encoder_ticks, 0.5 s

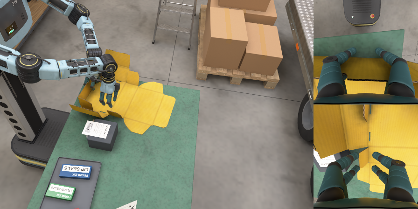R joints 80 10 -92 48 80 -85 -48, 590 -125 114, -2 -13 -99, 6 99 -13, 29, tips 18 -22 131, 19 23 131, -19 22 131, -19 -23 131. L joints 52 15 -73 77 62 -92 -34, 426 37 21, -18 0 -98, 4 100 -1, 41, tips 19 28 131, 19 -29 131, -19 -28 131, -19 28 131. Torso joints 799. Base. Camera 945 -889 1135, -10 62 -78, 97 23 6
2955,2167,997,2591,2957,1076,1503,29,18,-22,131,19,23,131,-19,22,131,-19,-23,131,2634,2218,1213,2928,2752,1002,1659,41,19,28,131,19,-29,131,-19,-28,131,-19,28,131,799,0,0,2048

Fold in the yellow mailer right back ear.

2891,2169,971,2551,2881,1229,1506,28,18,-23,131,19,23,131,-19,24,131,-19,-23,132,2631,2207,1212,2895,2758,1003,1651,41,19,29,131,19,-28,131,-19,-31,132,-19,32,132,798,0,0,2048
